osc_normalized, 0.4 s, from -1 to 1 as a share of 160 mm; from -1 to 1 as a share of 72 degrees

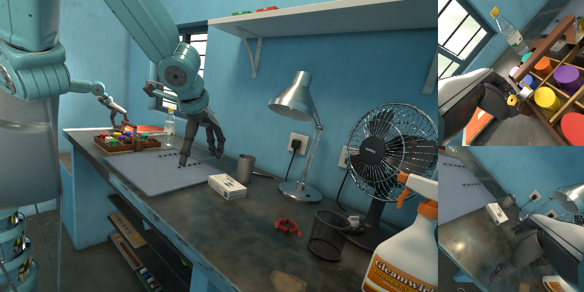R 302 -500 206, 0 0 -100, 100 0 0, 96, tips 15 -12 123, 21 106 124, 4 106 125. L 575 351 86, -1 0 -100, -96 27 1, 24, tips 14 -28 124, 21 -68 125, 4 -68 126. Base. Camera -102 -837 376, 79 56 -25, 60 -79 13

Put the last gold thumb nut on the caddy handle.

[0.000, 0.000, 0.000, 0.000, 0.000, 0.000, -1.00, 0.000, 0.000, 0.000, 0.000, 0.000, 0.000, 0.000, 0.000, 0.000, 0.013, -0.001, -0.002, 0.002, 0.002, 0.606, 0.51, 0.000, 0.000, 0.000, 0.000, 0.000, 0.000, 0.000, 0.006, -0.005, 0.000, 0.000, 0.000]
